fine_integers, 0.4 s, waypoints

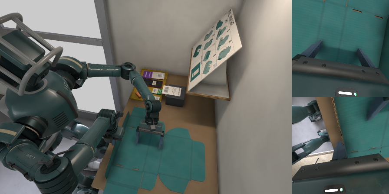R 343 -53 863, 0 0 -100, 100 -7 0, 0. L 509 -9 818, -4 -50 -86, -100 8 0, 110. Base. Camera 564 -461 1637, -10 69 -72, 99 15 0
34272,-5317,86323,-22968,-21394,2,0,50885,-945,81799,18357,-19934,4980,10976,0,0,0

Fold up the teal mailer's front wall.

36728,-5587,85650,-23208,-21230,-105,0,50498,-1151,80403,18324,-20000,4775,11000,-14,3,-2
